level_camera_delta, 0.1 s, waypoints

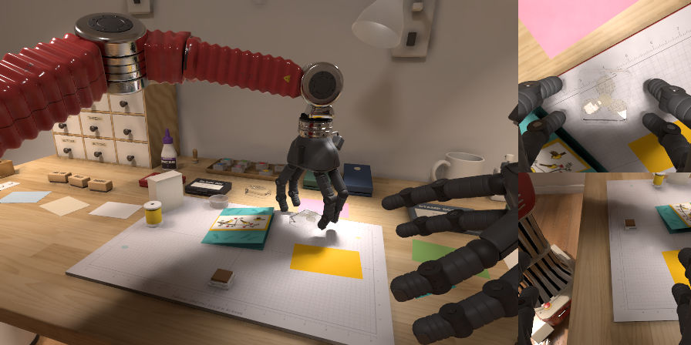R 138 160 246, -81 53 26, 31 0 95, 126, tips 18 -74 147, 18 74 147, -18 74 147, -18 -74 147. L 100 270 550, 0 100 0, 68 0 -73, 75, tips 18 46 146, 18 -46 146, -18 -46 147, -18 46 147. Camera 305, 1 33 94, 100 -2 0

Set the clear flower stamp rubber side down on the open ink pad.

R499499500500500501500t500500500i500500500m500499500r500501499 L499505500500500500501t500500500i500500500m500500500r500500500
